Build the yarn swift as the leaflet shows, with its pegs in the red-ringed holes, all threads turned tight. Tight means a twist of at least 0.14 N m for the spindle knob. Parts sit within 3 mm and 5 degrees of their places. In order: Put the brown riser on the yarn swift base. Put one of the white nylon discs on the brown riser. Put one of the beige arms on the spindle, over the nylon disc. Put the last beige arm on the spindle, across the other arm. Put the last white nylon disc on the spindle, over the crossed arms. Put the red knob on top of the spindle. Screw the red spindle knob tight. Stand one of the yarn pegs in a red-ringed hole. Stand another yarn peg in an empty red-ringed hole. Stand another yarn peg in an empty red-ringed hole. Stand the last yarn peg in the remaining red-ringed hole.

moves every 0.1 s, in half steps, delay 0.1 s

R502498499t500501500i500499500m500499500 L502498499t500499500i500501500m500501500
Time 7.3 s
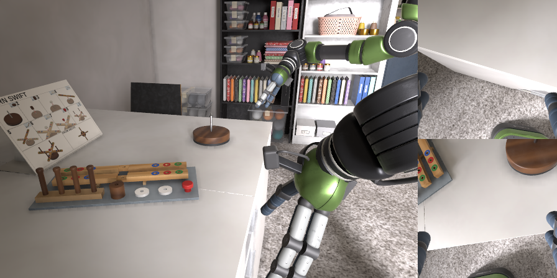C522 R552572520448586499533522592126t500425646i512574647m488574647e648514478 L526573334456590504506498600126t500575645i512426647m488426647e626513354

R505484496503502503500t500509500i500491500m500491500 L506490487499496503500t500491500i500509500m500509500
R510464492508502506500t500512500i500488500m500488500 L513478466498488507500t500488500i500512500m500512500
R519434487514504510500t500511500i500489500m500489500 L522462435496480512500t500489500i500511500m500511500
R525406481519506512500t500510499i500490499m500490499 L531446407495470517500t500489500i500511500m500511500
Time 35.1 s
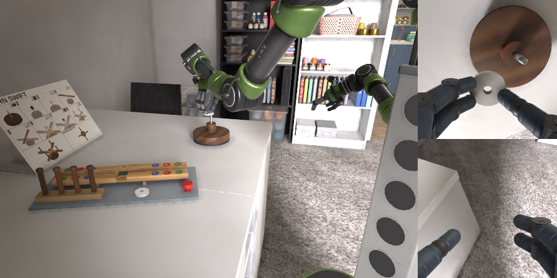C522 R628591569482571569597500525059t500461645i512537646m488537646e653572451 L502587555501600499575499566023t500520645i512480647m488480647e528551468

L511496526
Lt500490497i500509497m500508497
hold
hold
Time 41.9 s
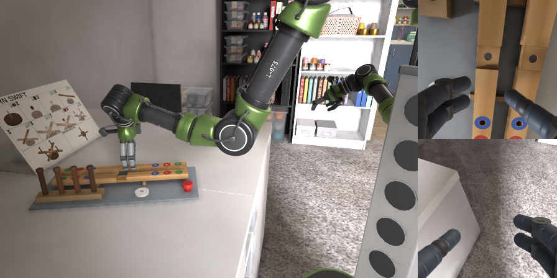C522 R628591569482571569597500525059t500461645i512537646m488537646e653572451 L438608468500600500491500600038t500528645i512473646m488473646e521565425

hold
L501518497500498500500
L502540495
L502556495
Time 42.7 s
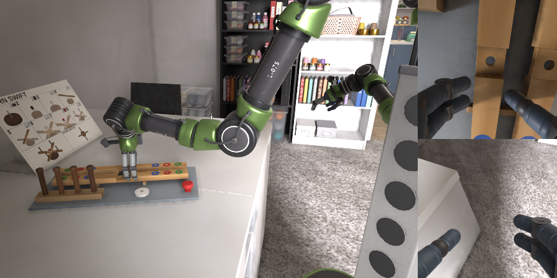C522 R628591569482571569597500525059t500461645i512537646m488537646e653572451 L439617468500600500490500599038t500528645i512473646m488473646e523566425

Lt500496500i500504500m500503500
Lt500495500m500504500
Li500505500m500504500
Lt500495500i500505500m500504500
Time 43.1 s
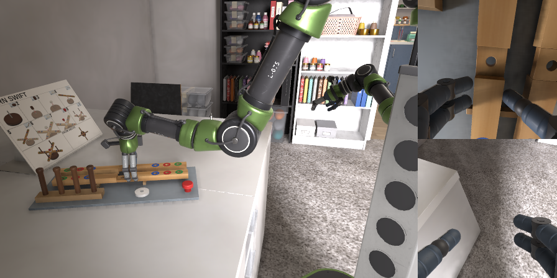C522 R628591569482571569597500525059t500461645i512537646m488537646e653572451 L439618468500600500490500599032t500525645i512476646m488476646e523566425

Lt500501500m500504500
Lt500499500i500501500m500501500
Lt500491497i500506498m500506498
Lt500481493i500512496m500511496
Lt500476490i500516494m500516494
Lt500478491i500516494
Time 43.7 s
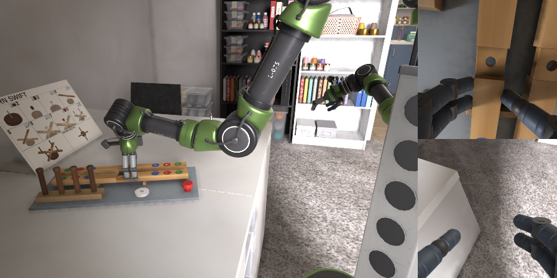C522 R628591569482571569597500525059t500461645i512537646m488537646e653572451 L439618468500600500490500599027t500522645i512478646m488478646e523566425

Li500517494m500517495
hold
Lm500517494
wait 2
L503474501
L506452506
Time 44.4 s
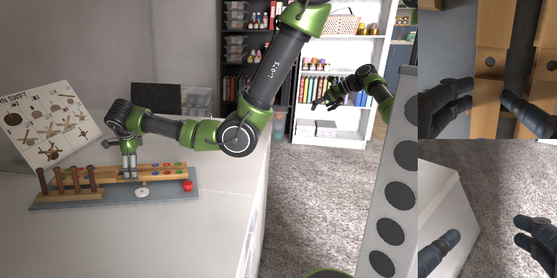C522 R628591569482571569597500525059t500461645i512537646m488537646e653572451 L439618468500600500490500599026t500522644i512478646m488478646e523566425

L523436530
L543432555500502500500
L564434581500504500500
L577436598500506500500
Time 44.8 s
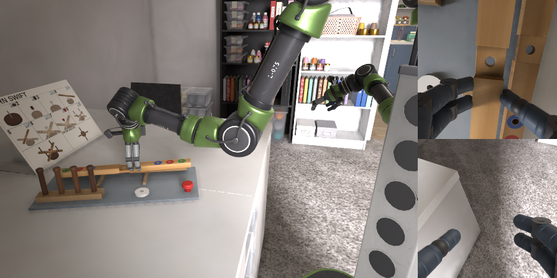C522 R627591569482571569597500525059t500461645i512537646m488537646e653572451 L442609473500600500490500600026t500522644i512478646m488479646e524566425

L584438606500506500500
L586440612500506500500
L586440612500506500500
L588442611500506500500
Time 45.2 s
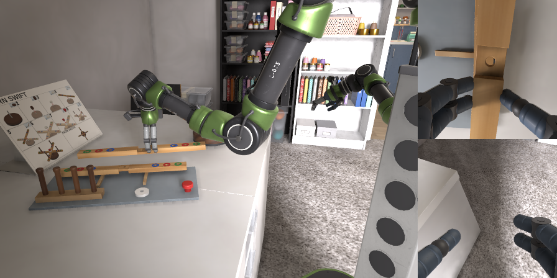C522 R628591569482571569597500525059t500461645i512537646m488537646e653572451 L455600489500600499493501600026t500522644i512478646m488479646e528567430

L588442611500506500500
L588446613500506500500
L589454615500506500500
L590462617500508500500
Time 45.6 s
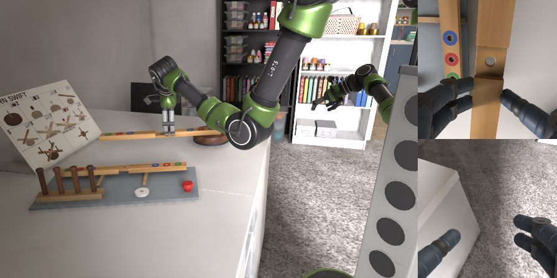C522 R628591569482571569597500525059t500461645i512537646m488537646e653572451 L468592506500600499497501600026t500522644i512478646m488479646e530567436

L592472618
L593480620502506499500
L593488620502506499500
L593494620502506499500
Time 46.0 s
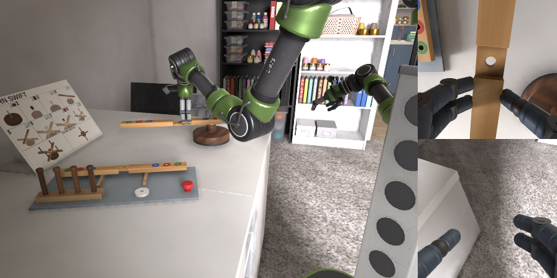C522 R628591569482571569597500525059t500461645i512537646m488537646e653572451 L483588524500600498500502600026t500522644i512478646m488479646e532565444

L593494620500506500500
L593496620500506500500
L592496616500506500500
L588496611502506499500
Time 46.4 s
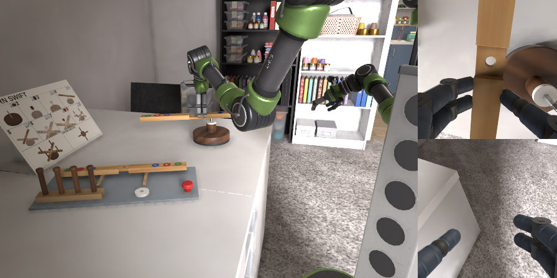C522 R628591569482571569597500525059t500461645i512537646m488537646e653572451 L497587543501600498503502600026t500522644i512478646m488479646e535561454

L575496594502506499500t500480492i500518493
L557496573
L537498544
L519498523500502500500
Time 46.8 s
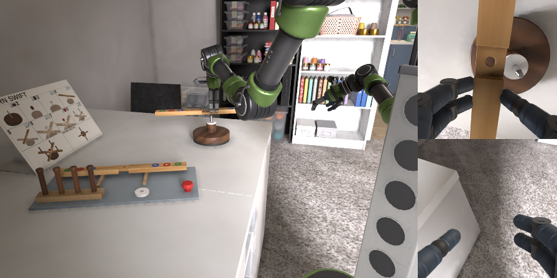C522 R628591569482571569597500525059t500461645i512537646m488537646e653572451 L509587558501600498506502600026t500522644i512479646m488479646e537557463

hold
L503496501
hold
hold
hold
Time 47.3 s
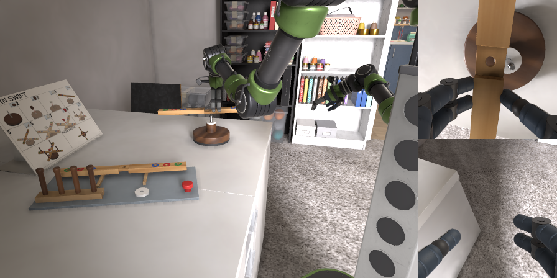C522 R628591569482571569597500525059t500461645i512537646m488537646e653572451 L510587560501600498507502600026t500522644i512479646m488479646e538556465

hold
L499498496
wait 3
L507502514501500504500
L515506531502500506500
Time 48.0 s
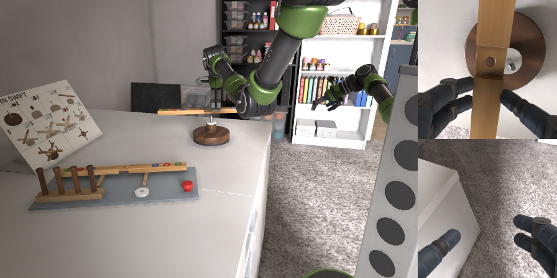C522 R628591569482571569597500525059t500461645i512537646m488537646e653572451 L510587559501600498507502600026t500522644i512479646m488479646e538556465

L519512542
L518516540500500506500
L514520529
L508522516501500504500
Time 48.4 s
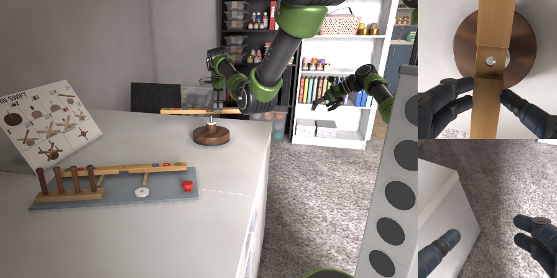C522 R628591569482571569597500525059t500461645i512537646m488537646e653572451 L513590565498600498507502600026t500522644i512479646m488479646e539554468

L503526503
L501526497
L501518497
hold
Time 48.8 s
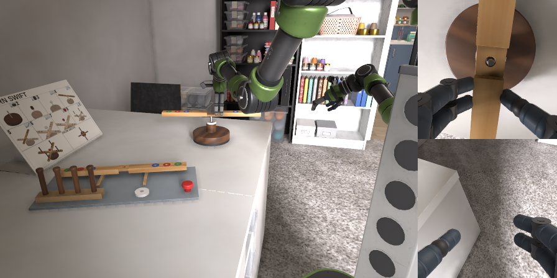C522 R628591569482571569597500525059t500461645i512537646m488537646e653572451 L513594567497600499507502600026t500522644i512479646m488479646e540553469

L499502498
hold
hold
L499510498
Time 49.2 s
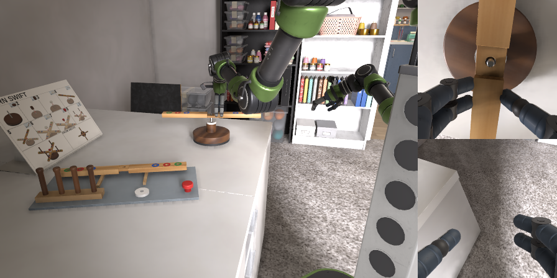C522 R628591569482571569597500525059t500461645i512537646m488537646e653572451 L513595567497600499507501600026t500522644i512479646m488479646e540554469

L499522498
L499532498t500481493
L499532498t500485495i500514495m500513496
L499524498t500495499i500505499m500505499
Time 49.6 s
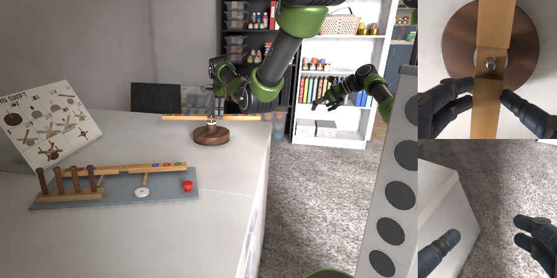C522 R628591569482571569597500525059t500461645i512537646m488537646e653572451 L513598567497600499507501600026t500522644i512479646m488479646e540554468

Lt500501500i500499500m500499500
Lt500502500i500498500m500498500
Lt500503500i500497500m500497500
Lt500503500i500496500m500496500
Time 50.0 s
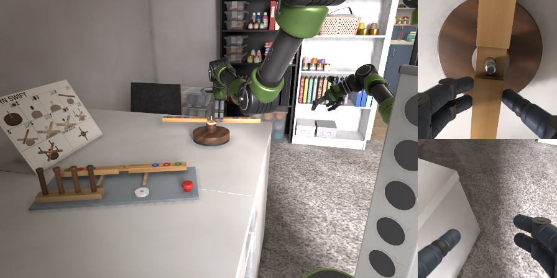C522 R628591569482571569597500525059t500461645i512537646m488537646e653572451 L513600567497600499507501600031t500524645i512477647m488477646e540554468

Lt500503500
L501498497i500497500m500497500
Lt500502500i500498500m500498500
Lt500502500i500498500
Lm500499500
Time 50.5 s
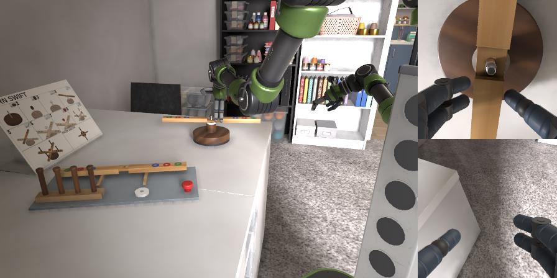C522 R628591569482571569597500525059t500461645i512537646m488537646e653572451 L513601567497600499507501600039t500529645i512472647m488472646e540554468

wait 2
L501472497
L499446496t500502500i500498500m500498500
L487424481500498506500
L468420458500496511500i500499500
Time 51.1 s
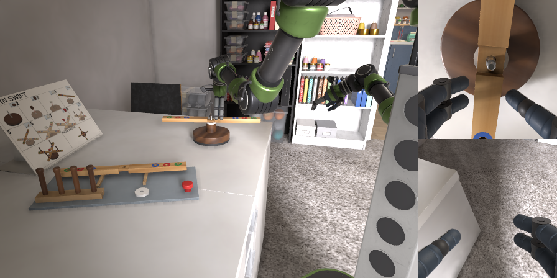C522 R628591569482571569597500525059t500461645i512537646m488537646e653572451 L513598567497600499507501600041t500529645i512471647m488472646e540554468

L444438431500496517500
L423462406498494520500
L411482391499494522500
L405494385499494522500
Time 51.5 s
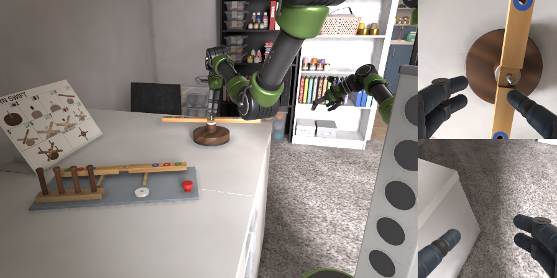C522 R628591569482571569597500525059t500461645i512537646m488537646e653572451 L504587557489599499504502600044t500531645i512470647m488470646e539557464

L404498383499494522500
L404500383499494522500
L404504383499494522500
L404508383499494522500
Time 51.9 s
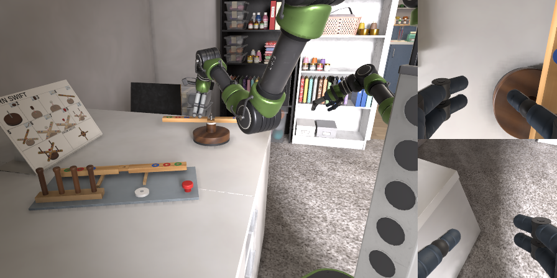C522 R628591569482571569597500525059t500461645i512537646m488537646e653572451 L489587539477597499501501600044t500531645i512470647m488470646e538563452

L404516383499494522500
L405524385499494522500
L407534386499494522500
L408542388499494522500
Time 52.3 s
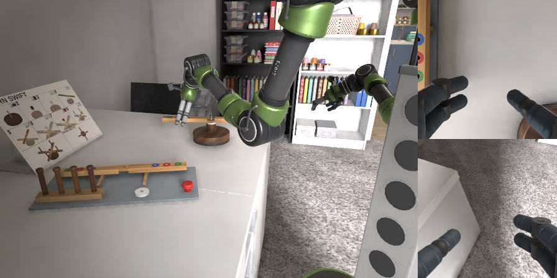C522 R628591569482571569597500525059t500461645i512537646m488537646e653572451 L473590522467594498498501600044t500531645i512470647m488470646e539567441

L410548389499494522500
L410552389499494522500
L410554389499494522500
L411556391499494522500
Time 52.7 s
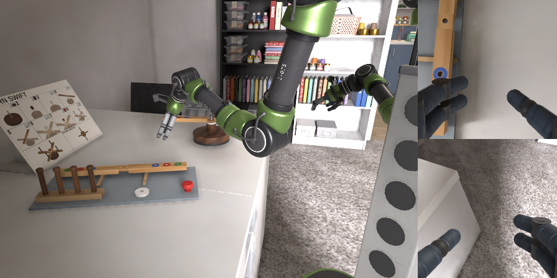C522 R628591569482571569597500525059t500461645i512537646m488537646e653572451 L458597505457590497494501600044t500531645i512470647m488470646e541570431

L412554393499494522500
L417552398499494522500
L429542413500494519500
L446534430499496515500
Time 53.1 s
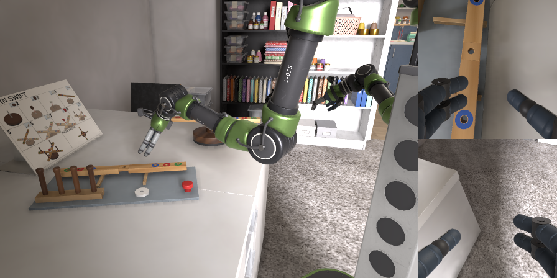C522 R628591569482571569597500525059t500461645i512537646m488537646e653572451 L445605491448586496492500600044t500531645i512470647m488470646e543572425

L466520457
L483510476
hold
hold
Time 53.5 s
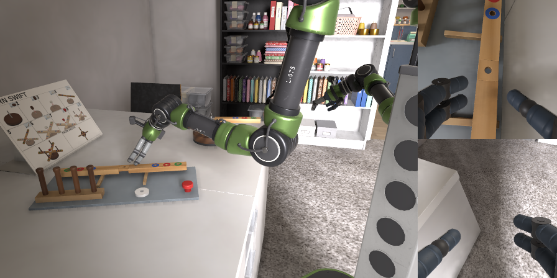C522 R628591569482571569597500525059t500461645i512537646m488537646e653572451 L438609483443582495490500600044t500531645i512470647m488470646e544572422

hold
hold
L503520501500498500500
L503542501
L503558501
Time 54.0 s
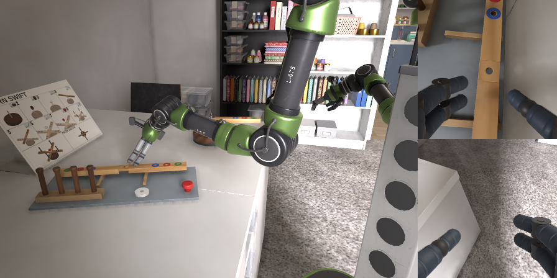C522 R628591569482571569597500525059t500461645i512537646m488537646e653572451 L438610482443582494490500599044t500531645i512470647m488470646e544572422

L503560501
L502542499
L502524499
hold
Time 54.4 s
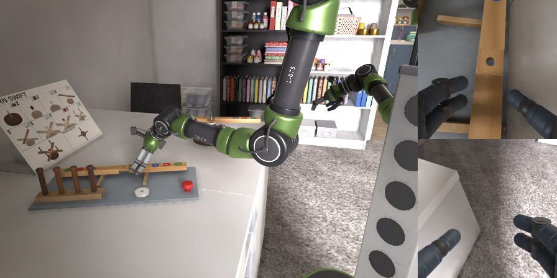C522 R628591569482571569597500525059t500461645i512537646m488537646e653572451 L438619483443582494489500599044t500531645i512470647m488470646e544572422

Lt500497500i500504500m500504500
Lt500496500i500505500m500505500
Li500505500
Lt500496500i500505500m500505500
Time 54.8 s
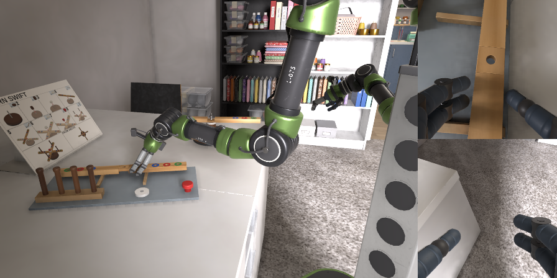C522 R628591569482571569597500525059t500461645i512537646m488537646e653572451 L438620483443582494489500599038t500528645i512473647m488474646e544572422

Lt500496500i500505500m500505500
Lt500496500i500505500
Lt500496500i500505500m500504500
Lt500500501i500501500m500501500
Lt500492498i500507498m500506498
Lt500483494i500513495m500512496
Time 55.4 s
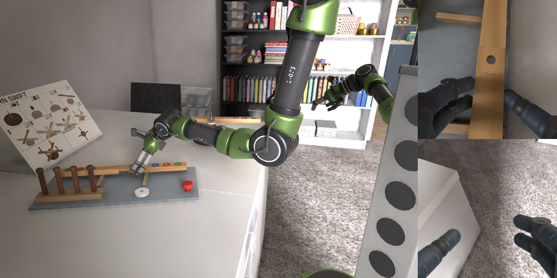C522 R628591569482571569597500525059t500461645i512537646m488537646e653572451 L438620483443582494489500599028t500524645i512479647m488479646e544572422

Lt500478490i500517493m500517494
Lt500479491
Lt500479492i500518494m500518494
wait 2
Li500519493
L502494499
L504474499
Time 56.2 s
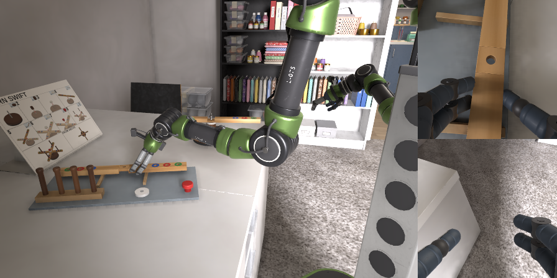C522 R628591569482571569597500525059t500461645i512537646m488537646e653572451 L438620483443582494489500599026t500522644i512479647m488479646e544572422

L506452504500504500500
L517440519501514502500
L532438536501528502500
L545442550499538503500
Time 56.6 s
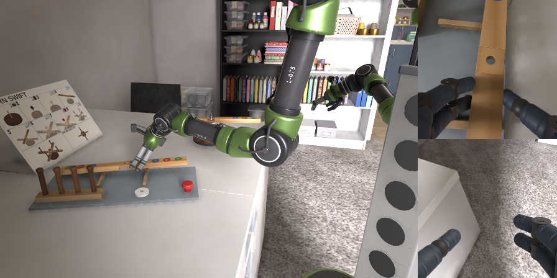C522 R628591569482571569597500525059t500461645i512537646m488537646e653572451 L438615484443582495491500600026t500522644i512479647m488479646e545572422

L551446561499546503500
L555448566499550503500
L556450569498552501500
L556450569500554500500
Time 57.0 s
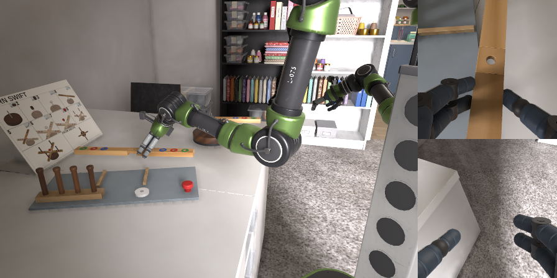C522 R628591569482571569597500525059t500461645i512537646m488537646e653572451 L445607491442581505510500600026t500522644i512479647m488479646e546572422

L556450569500554500500
L556450569501554502500
L556452569501552502500
L556454569499552503500
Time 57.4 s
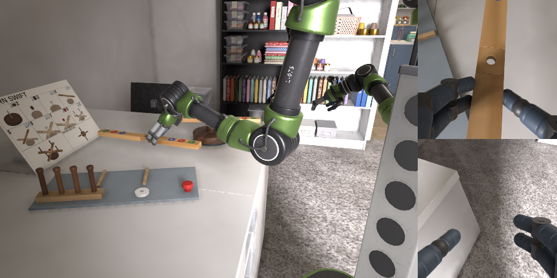C522 R628591569482571569597500525059t500461645i512537646m488537646e653572451 L455599503446581523541501591026t500522644i512479647m488479646e544572424

L556454569498552501500
L559460571498554501500
L559466571500554500500
L560476574500554500500
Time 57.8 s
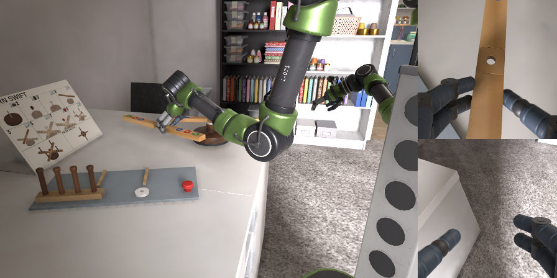C522 R628591569482571569597500525059t500461645i512537646m488537646e653572451 L464592515454581536564503577026t500522644i512479647m488479646e541571428

L558482575501552502500
L561488576501552502500
L561492578501552502500
L561496578500552500500
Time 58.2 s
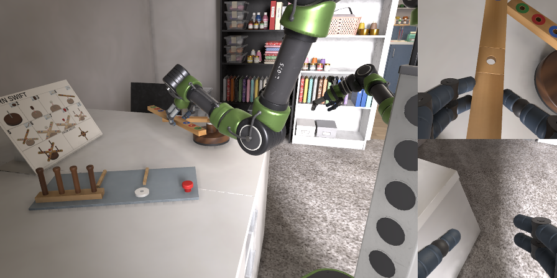C522 R628591569482571569597500525059t500461645i512537646m488537646e653572451 L473589527465581547583503555026t500522644i512479647m488479646e537569433

L561496578500552500500
L562496580498554501500
L561496578498554501500
L559496579500552500500
